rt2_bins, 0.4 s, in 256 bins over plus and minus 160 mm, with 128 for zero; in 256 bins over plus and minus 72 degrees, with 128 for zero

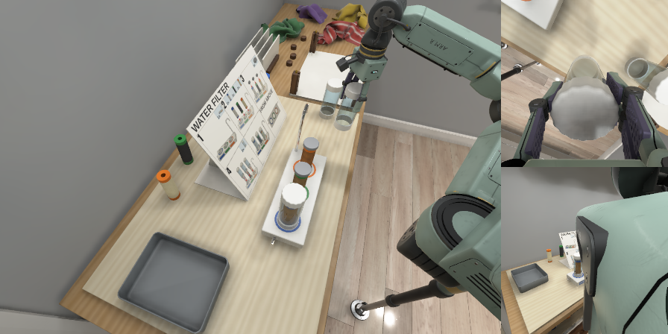R 638 -188 200, 0 1 -100, 92 -39 -1, 57. Base. Camera 299 396 685, 50 -31 -81, -55 -84 -2

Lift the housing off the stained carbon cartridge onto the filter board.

0 148 86 82 127 128 76 153 128 128 128
